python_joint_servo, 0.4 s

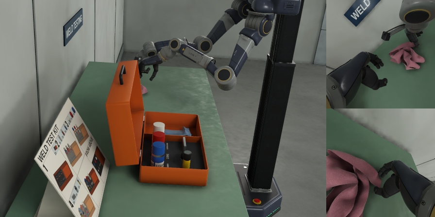R joints -20 52 8 30 -35 -55 52, 689 -87 21, 0 0 -100, 91 -42 0, 38, tips 15 20 124, 23 73 125, 6 73 125, -10 40 66, -22 39 59. L joints 38 42 -70 91 18 -62 30, 590 120 133, 17 -3 -98, -97 17 -18, 40, tips 15 -19 124, 24 -74 125, 6 -74 125, -10 -40 66, -22 -39 60. Torso joints 636. Base. Camera 555 2125 837, -3 -92 -40, -100 0 7
right.servo_j([-0.345, 0.901, 0.139, 0.526, -0.608, -0.966, 0.900])
right.gripper.move(0.038)
right.move_thumb(0.015, 0.020, 0.124)
right.move_index(0.023, 0.073, 0.125)
right.move_middle(0.006, 0.073, 0.125)
right.move_ring(-0.010, 0.040, 0.066)
right.move_little(-0.022, 0.039, 0.059)
left.servo_j([0.658, 0.736, -1.214, 1.588, 0.311, -1.088, 0.530])
left.gripper.move(0.040)
left.move_thumb(0.015, -0.019, 0.124)
left.move_index(0.024, -0.074, 0.125)
left.move_middle(0.006, -0.074, 0.125)
left.move_ring(-0.010, -0.040, 0.066)
left.move_little(-0.022, -0.039, 0.060)
torso.move(0.636)
base.move(0.000, 0.000, 0.000)

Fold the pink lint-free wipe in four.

right.servo_j([-0.341, 0.905, 0.134, 0.487, -0.619, -0.937, 0.925])
right.move_little(-0.021, 0.039, 0.059)
left.servo_j([0.656, 0.737, -1.214, 1.585, 0.312, -1.087, 0.530])
